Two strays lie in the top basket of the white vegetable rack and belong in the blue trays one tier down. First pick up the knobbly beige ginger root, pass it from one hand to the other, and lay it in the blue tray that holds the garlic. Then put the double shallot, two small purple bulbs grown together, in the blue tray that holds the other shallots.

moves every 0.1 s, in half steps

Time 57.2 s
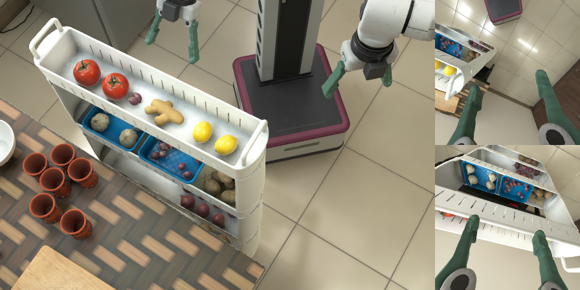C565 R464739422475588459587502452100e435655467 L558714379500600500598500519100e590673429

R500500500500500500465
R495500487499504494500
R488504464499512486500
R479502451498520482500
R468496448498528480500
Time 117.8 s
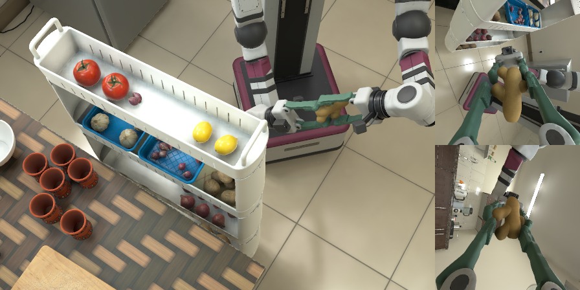C565 R554782402572438471449423538042e511780466 L557782404430566528442425531065e608757446

R500502500500500500460
R500502500500500500490 L498498500500500500500
R500502500500500500490
R500502500500500502490
hold
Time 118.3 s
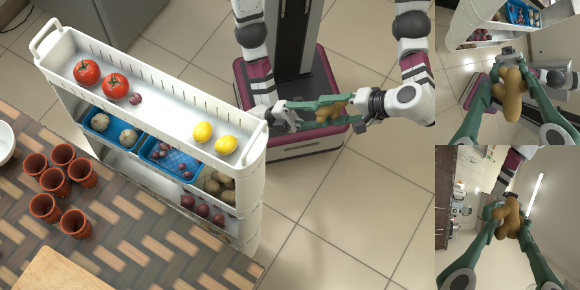C565 R554782403572437471448423538040e511780466 L557782404430566528442425531065e608757446

R502502500
hold
hold
hold
hold
L500498500500500500525
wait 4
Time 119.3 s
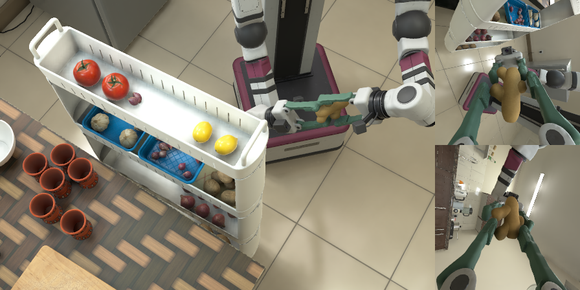C565 R554783402573438471449423538040e511780466 L557782404430565528442425531073e608757446

hold
hold
hold
R487506505503502497500 L509488494
R468518513511506496500 L527468482500498502500
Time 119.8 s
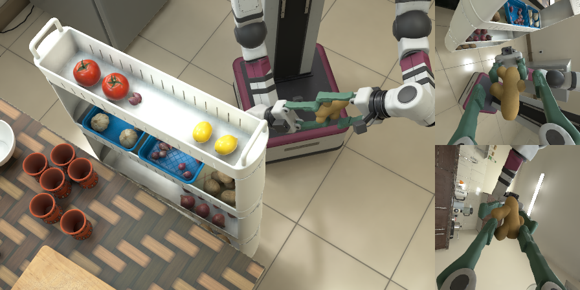C565 R553783403572438470449422537040e511780466 L558781403430566528442425531090e608756445

R451526519521510493500 L531454471501498504500
R440524525527512490500 L516448462503496505500
R435518528530512487500 L503458469503494505500
R435512528532514485500 L499480484
R435506530531514483500
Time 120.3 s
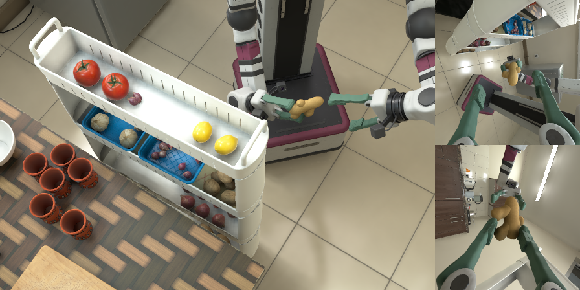C565 R537789409563443447445419522040e505783485 L562770396426562527444422528090e612747439

R436502534531514483500
R433500533531512483500
R433500531531512481500
R431500531531512481500
R431502529531510481500
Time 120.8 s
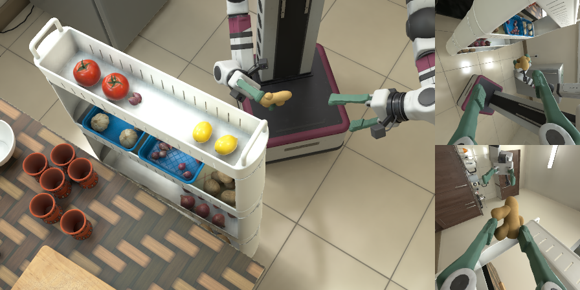C565 R518789418547454424435425505040e502779507 L562770396426562527444422528090e612747439

R434506527531508483500
R436508524531508483500
R437512522531508483500
R439516519533506485500
R442520515534504487500
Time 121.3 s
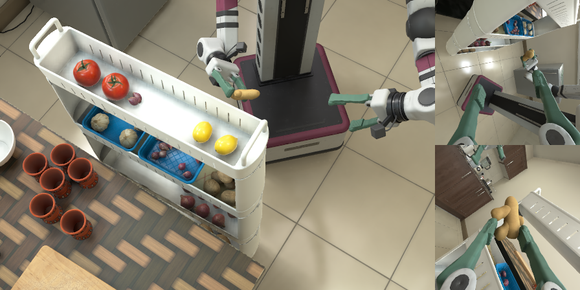C565 R500792424536475410424437487040e494773521 L562770396426562527444422528090e612747439

R443524512534504487500
R445526512534506487500
R447526509534506488500
R448526507534508488500
R448524507534510488500
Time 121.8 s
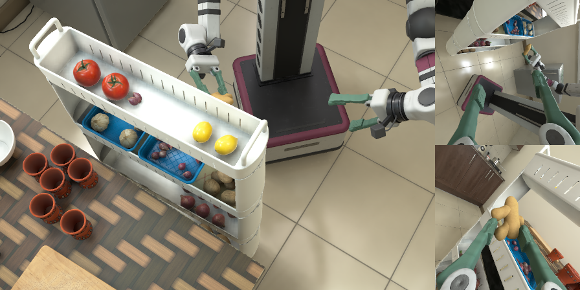C565 R485799426531502405416453472040e483766528 L562770396426562527444422528090e612747439

R452520506532512489500
R455518508532514489500
R457516507533516491500
R457514507531518491500
R459512507529520492500
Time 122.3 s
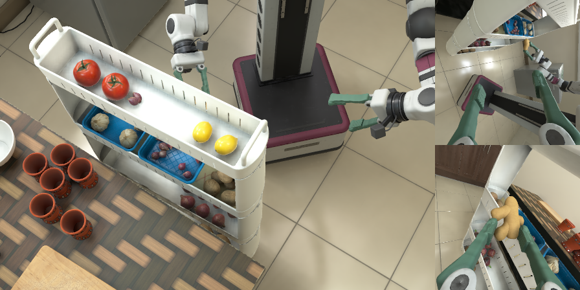C565 R472804428519529406409471472040e474759531 L562770396426562527444422528090e612747439

R459508507529522492500
R461504508529524492500
R463502510527524494500
R464498512523526495500
R462496514523528495500
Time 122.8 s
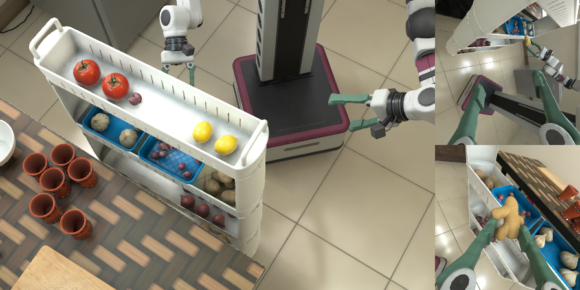C565 R460805431502553415402483487040e466752533 L562770396426562527444422528090e612747439

R461494517522530495500
R459496519522530495500
R458496521521530493500
R456496524521528493500
R452498525523528493500
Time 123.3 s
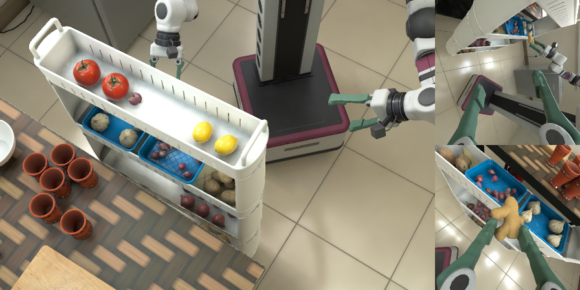C565 R449804436484570430401489512040e457744531 L562770396426562527444422528090e612747439

R450500523523528491500
R445504520523528491500
R440506515523528493500
R433504500523526493500
R422504482522526497500
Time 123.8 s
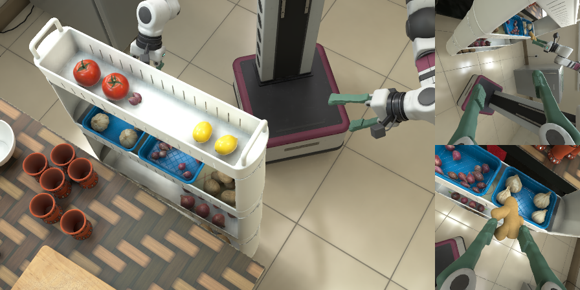C565 R433805440475585453407492535040e440728518 L562770396426562526444422528090e612747439

R426502463516522501500
R447500452508512500500
R469498462504506499500
R488498482500502500500
hold
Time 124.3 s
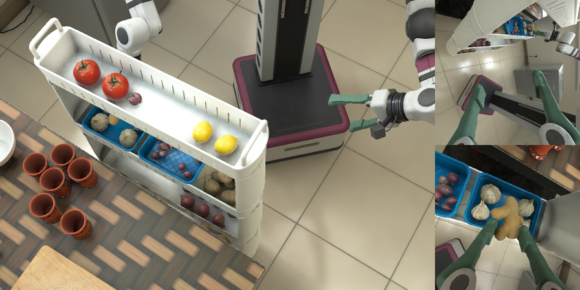C565 R420806431471589464411489545040e434725504 L562771396426562527444422528090e612747439

L500498502
hold
hold
R494520491500504500500
R490540482502506500500
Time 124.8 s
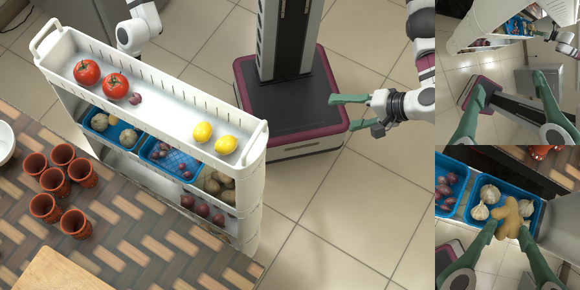C565 R419807430471589464412489546040e435729504 L562770396426562527444422528090e612747439

R492542483502504498500
R496534489
R499524494500502500500
R500516498500502500513
R500508500
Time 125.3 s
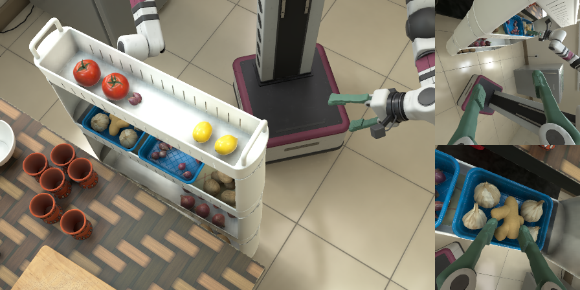C565 R418816427471589466413490548040e440743503 L562770396426562527444422528090e612747439

hold
hold
hold
hold
hold
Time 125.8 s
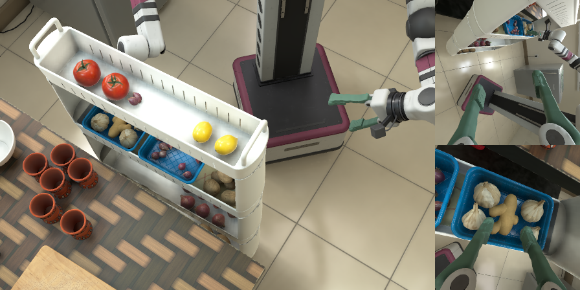C565 R418817427471589465413490548053e441743503 L562770396426562527444422528090e612747439

hold
R499472506498500502500
R502448518498502502500
R525450542500504500500
R546466562499506496500
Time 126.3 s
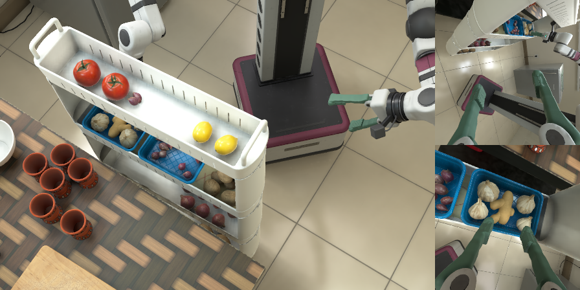C565 R421808434469589466414490550053e436731506 L562770396426562527444422528090e612747439

R552488558498518492500
R551508544499530488500
R548520533499534484500
R547522527499534484497
R550520522501534484500
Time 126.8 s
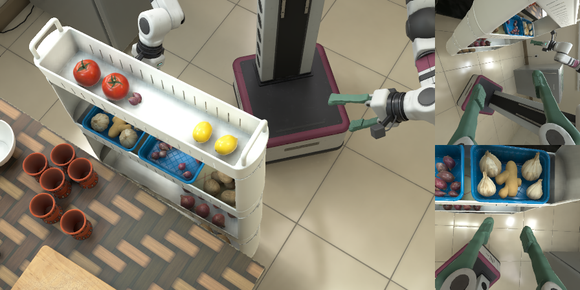C565 R434810445472592473431500572053e441735515 L562770396426562527444422528090e612747439

R555520519502532483497
R561520516504532481500
R565520515504532479500
R572518511506530478500
R577514504505526476500
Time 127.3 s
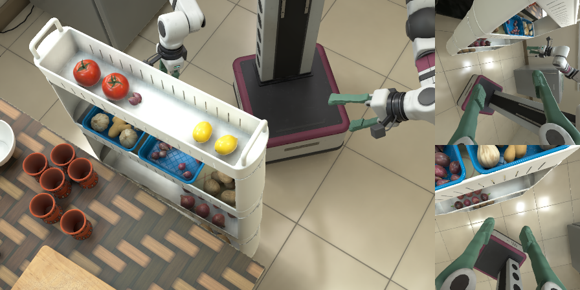C565 R452815449483597483456508589050e453751519 L562770396426562527444422528090e612747439

R581508497507524474500
R586502490506524472500
R587492477508522470500
R587482467509518467500
R580464454509512467500
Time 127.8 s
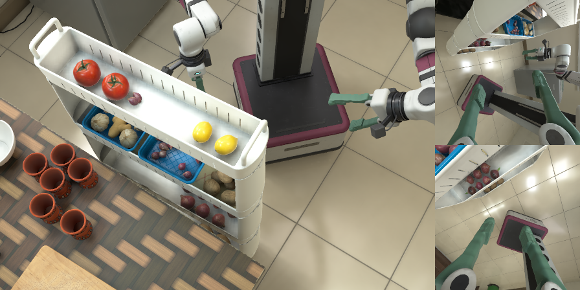C565 R476813443507599491477511597050e461764511 L562770396426562526444422528090e612747439

R568446444512506471500
R542432446516504478500
R516420451518504488500
R498408462522508497500
R486400472524514505500
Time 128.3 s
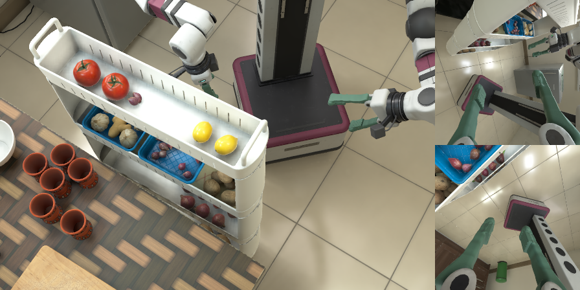C565 R482792431518598506484497599050e441749483 L562770396426562526444422528090e612747439

R479396480521518512500
R478394484518520517500
R479392486513520522500
R479392486507520523500
R476392485501518524500
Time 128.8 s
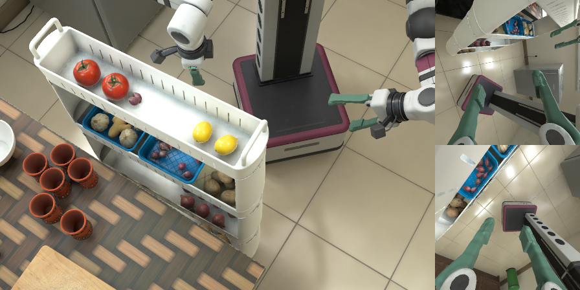C565 R477763427501599515504485599050e433707464 L562770396426562527444422528090e612747439

R476394483495514526500
R470398476489510525500
R460404468484510522500
R448420456483512516500
R435440445486514511500e505484505
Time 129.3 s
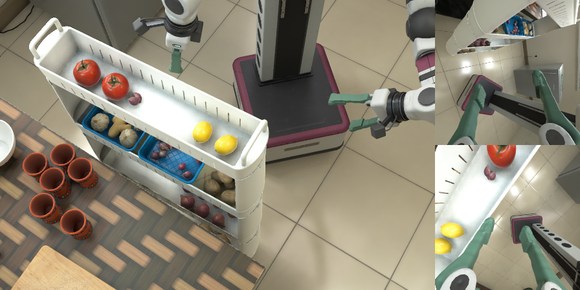C565 R468740419484599505516498599050e439682466 L562770396426562527444422528090e612747439

R420472442491514508500e494524493
R408502444495514505500
R405530459499514506500
R413548476499514506500
R434558490499512506500
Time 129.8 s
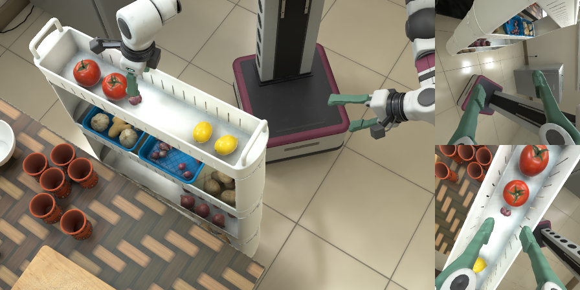C565 R443744406479598505530502595050e436692463 L562770396426562527444422528090e612747439

R459556499501506506500
R480538500
hold
R500500500498500502500
hold
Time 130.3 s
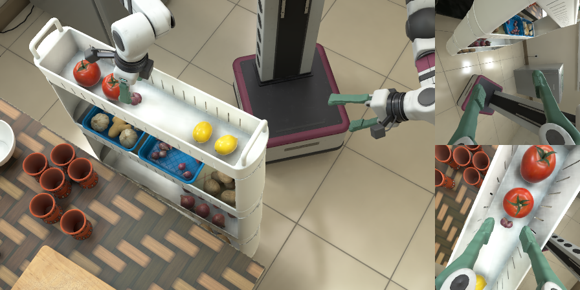C565 R439751406478597506532502595050e434699464 L562770396426562527444422528090e612747439

hold
R500508498498510498500
R500518498497518495500
R500528498497522495500
R500536500497522495500
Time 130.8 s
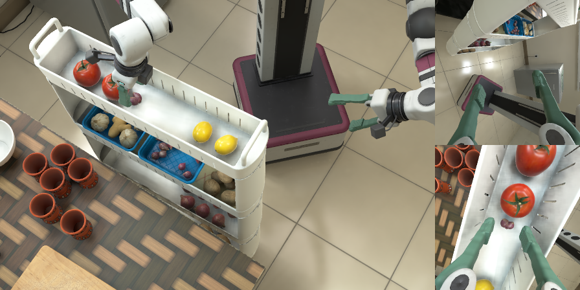C565 R439755406482598506544503590050e434703463 L562770396426562527444422528090e612747439

R500538500497514497500
R498536500
R498528500
R500520502
R500512502
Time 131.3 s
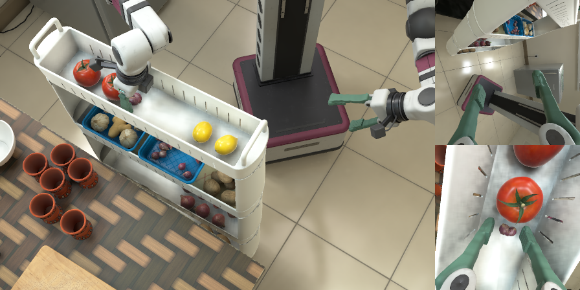C565 R439763406483598506548503588050e434711464 L562770396426562527444422528090e612747439

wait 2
R500498500500500500460
R500498500500500500460
R500500500500500500460
R502500500
R502500500500500500460
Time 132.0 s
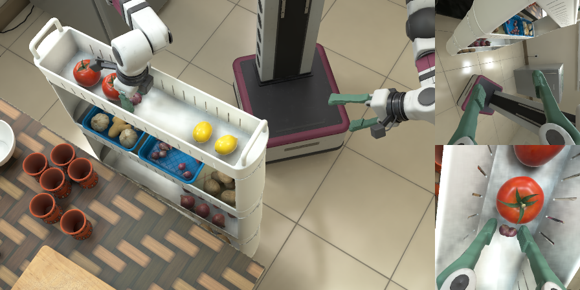C565 R439763406483598506548503588036e434712464 L562770396426562527444422528090e612747439

R500500500500500500464
hold
hold
hold
hold
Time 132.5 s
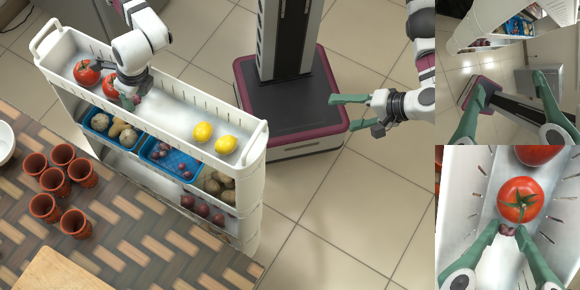C565 R439763406483598506548503588031e434712463 L562770396426562527444422528090e612747439

R502492500
R502482500
R502474500
R502472502
R502482502
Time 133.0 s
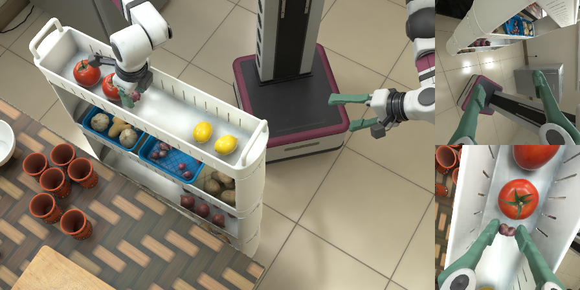C565 R439759406483598506548503588031e434707463 L562770396426562527444422528090e612747439

hold
hold
hold
R502472498
R503440497
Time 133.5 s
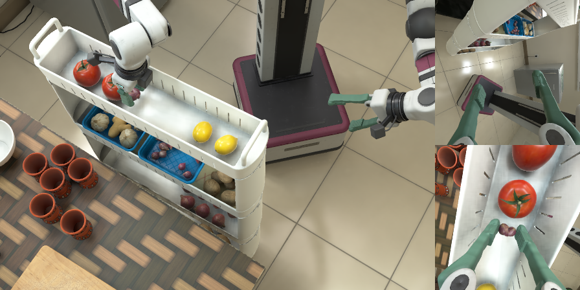C565 R439756406483598506548503588031e434704463 L562770396426562527444422528090e612747439

R510414498500498500500
R519406502502494498500
R536428506503482493500
R554458511504470491500
R561478516506464490500
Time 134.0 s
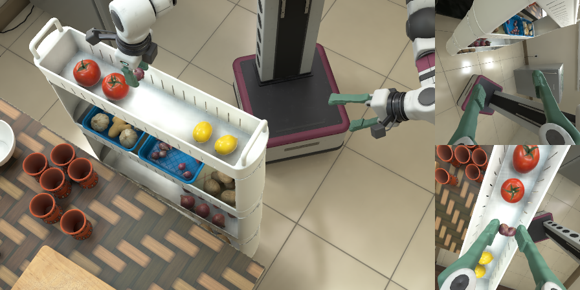C565 R447736407485599505536501593031e436692463 L562770396426562527444422528090e612747439

R560488520506464490500
R558492524508464490500
R559496528508462490500
R556500531508462490500
R552502532508464490500
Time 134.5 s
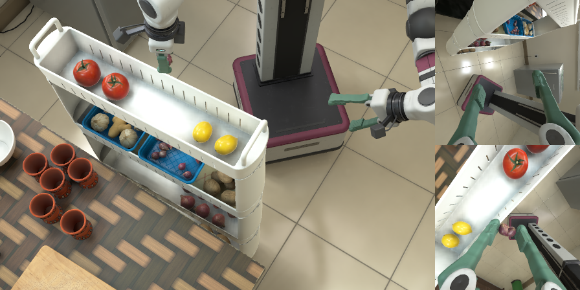C565 R463734414490599507501493600031e437688463 L562770396426562527444422528090e612747439

R548508533509464492500
R543516530509464492500
R540522524508462490500
R536528517506462490500
R535536509502464491500
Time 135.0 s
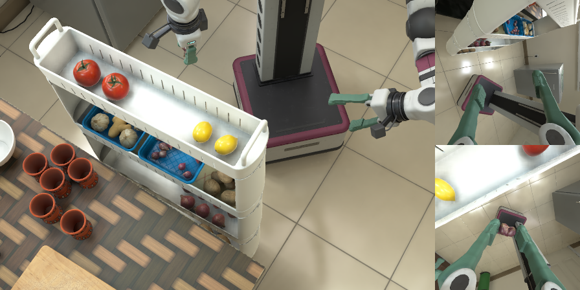C565 R474739421494599512466487593031e437692461 L562770396426562527444422528090e612747439

R535542501500466490500
R537550490497466486500
R539556483492466483500
R544562476490470482500
R549568471485474479500
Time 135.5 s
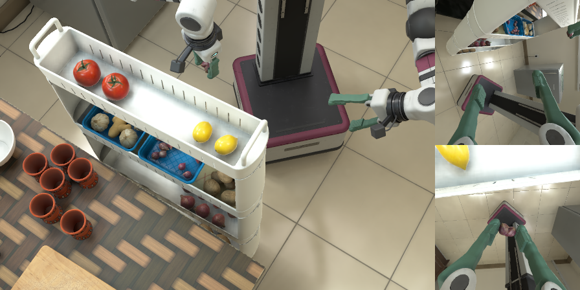C565 R485753418505600507437497578031e437714454 L562770396426562526444422528090e612747439

R554578466482480475500
R560584465478486474500
R561586468476490474500
R558586475473490477500
R550582485470488482500
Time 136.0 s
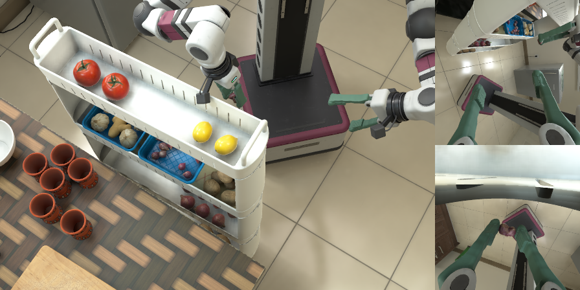C565 R501776410529595491430528565031e451754458 L562770396426562526444422528090e612747439

R538576494469484488500
R521564502469480500500
R506552507471478508500
R496540509476476513500
R490532508479474517500
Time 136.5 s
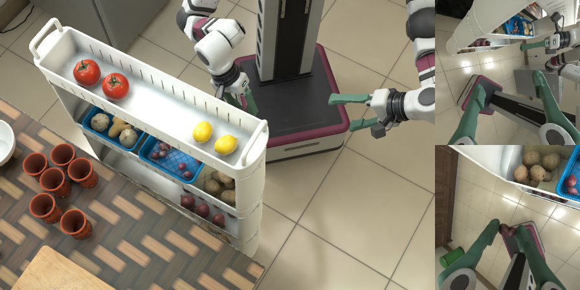C565 R506792410534590473419543540031e473776475 L562770396426562527444422528090e612747439

R486528509480474521500
R482526510482474522500
R477524509484474522500
R475524507485474524500
R469524509485476526500
